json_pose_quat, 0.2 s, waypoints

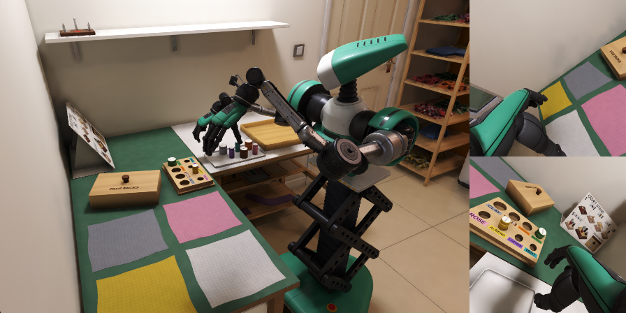R 362 -576 122, 0 -8 -100, 98 -17 1, 58, tips 15 10 124, 23 83 126, 6 83 125, -10 40 66, -22 39 59. L 566 -4 375, 0 0 -100, -100 0 0, 96, tips 15 12 123, 21 -106 124, 4 -106 125, -13 -107 122, -28 -104 102. Base. Camera 992 795 815, -45 -76 -47, -86 50 0
{"right": {"position": [0.362, -0.576, 0.122], "rotation": [0.030, 0.765, 0.643, -0.024], "gripper": 0.058, "thumb": [0.015, 0.010, 0.124], "index": [0.023, 0.083, 0.126], "middle": [0.006, 0.083, 0.125], "ring": [-0.010, 0.040, 0.066], "little": [-0.022, 0.039, 0.059]}, "left": {"position": [0.566, -0.004, 0.375], "rotation": [0.001, -0.707, 0.707, 0.002], "gripper": 0.096, "thumb": [0.015, 0.012, 0.123], "index": [0.021, -0.106, 0.124], "middle": [0.004, -0.106, 0.125], "ring": [-0.013, -0.107, 0.122], "little": [-0.028, -0.104, 0.102]}, "base": [0.000, 0.000, 0.000]}

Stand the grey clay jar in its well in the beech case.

{"right": {"position": [0.317, -0.579, 0.122], "rotation": [0.016, 0.768, 0.640, -0.014], "gripper": 0.059, "little": [-0.021, 0.039, 0.059]}, "left": {"position": [0.565, -0.004, 0.375], "rotation": [0.002, -0.707, 0.707, 0.002]}, "base": [0.000, 0.000, 0.001]}
